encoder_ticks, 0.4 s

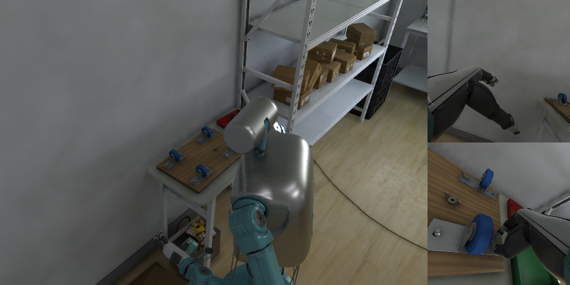R joints -32 31 48 114 30 -64 33, 255 -610 40, 1 0 -100, 61 -79 0, 3, tips 6 34 123, 17 59 124, 7 45 63. L joints -31 33 9 136 90 -21 -8, 362 183 162, 33 -82 -47, -91 -13 -40, 96, tips 15 12 123, 21 -106 124, 4 -106 125. Torso joints 265. Base. Camera 12 957 1316, 19 -76 -63, -97 -24 0
1680,2396,2592,3345,2386,1319,2429,3,6,34,123,17,59,124,7,45,63,1694,2419,2145,3590,3072,1808,1960,96,15,12,123,21,-106,124,4,-106,125,265,0,0,2048

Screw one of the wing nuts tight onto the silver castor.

1548,2488,2620,3242,2742,1509,2019,8,15,30,124,16,64,125,6,44,72,1695,2418,2143,3587,3073,1808,1957,96,15,12,123,21,-106,124,4,-106,125,266,0,0,2048
